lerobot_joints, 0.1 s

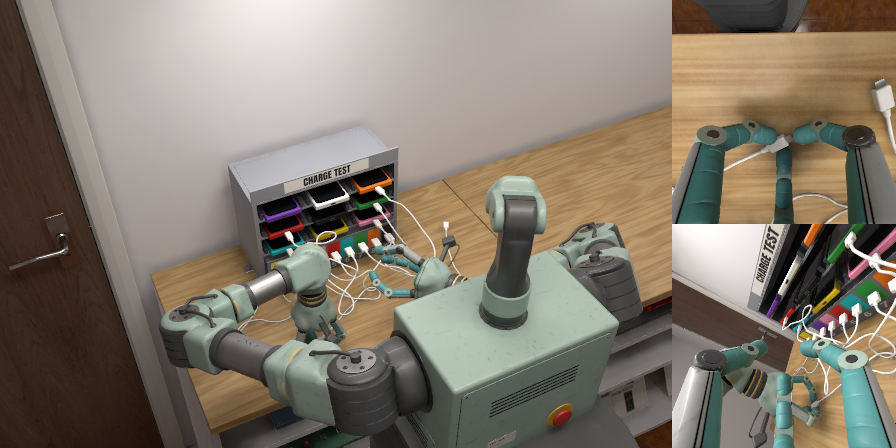R joints 51 42 -95 140 -20 -74 -72, 446 -25 170, 82 57 -1, -1 0 -100, 43, tips 0 -30 147, 25 15 147, -26 15 147. L joints 72 35 -90 111 105 -104 48, 437 137 0, 0 0 -100, -49 87 0, 19, tips 0 20 133, 15 -9 133, -14 -8 133. Torso joints 392. Base. Camera -544 495 1253, 69 -30 -66, -42 -91 -3
{"right_j1.pos": 51.4, "right_j2.pos": 42.1, "right_j3.pos": -95.3, "right_j4.pos": 139.6, "right_j5.pos": -20.4, "right_j6.pos": -74.4, "right_j7.pos": -71.5, "right_grip.pos": 30, "right_thumb_x.pos": 0.0, "right_thumb_y.pos": -30.0, "right_thumb_z.pos": 146.5, "right_index_x.pos": 25.3, "right_index_y.pos": 14.8, "right_index_z.pos": 146.6, "right_middle_x.pos": -25.7, "right_middle_y.pos": 14.8, "right_middle_z.pos": 146.5, "left_j1.pos": 71.9, "left_j2.pos": 34.5, "left_j3.pos": -89.9, "left_j4.pos": 110.5, "left_j5.pos": 104.9, "left_j6.pos": -103.7, "left_j7.pos": 48.5, "left_grip.pos": 14, "left_thumb_x.pos": 0.0, "left_thumb_y.pos": 19.6, "left_thumb_z.pos": 132.9, "left_index_x.pos": 15.1, "left_index_y.pos": -8.5, "left_index_z.pos": 132.9, "left_middle_x.pos": -14.0, "left_middle_y.pos": -8.0, "left_middle_z.pos": 133.0, "t1.pos": 392.4, "forward.pos": 0.0, "left.pos": 0.0, "turn_left.pos": 0.0}

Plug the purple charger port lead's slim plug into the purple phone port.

{"right_j1.pos": 51.4, "right_j2.pos": 42.1, "right_j3.pos": -95.3, "right_j4.pos": 139.6, "right_j5.pos": -20.4, "right_j6.pos": -74.4, "right_j7.pos": -71.5, "right_grip.pos": 31, "right_thumb_x.pos": 0.0, "right_thumb_y.pos": -29.6, "right_thumb_z.pos": 146.7, "right_index_x.pos": 25.6, "right_index_y.pos": 15.0, "right_index_z.pos": 146.7, "right_middle_x.pos": -26.4, "right_middle_y.pos": 15.0, "right_middle_z.pos": 146.6, "left_j1.pos": 71.8, "left_j2.pos": 34.6, "left_j3.pos": -89.9, "left_j4.pos": 110.5, "left_j5.pos": 104.9, "left_j6.pos": -103.7, "left_j7.pos": 48.4, "left_grip.pos": 7, "left_thumb_x.pos": 0.0, "left_thumb_y.pos": 15.6, "left_thumb_z.pos": 132.9, "left_index_x.pos": 10.1, "left_index_y.pos": -5.5, "left_index_z.pos": 132.9, "left_middle_x.pos": -9.0, "left_middle_y.pos": -5.0, "left_middle_z.pos": 133.0, "t1.pos": 392.4, "forward.pos": 0.1, "left.pos": 0.0, "turn_left.pos": 0.0}
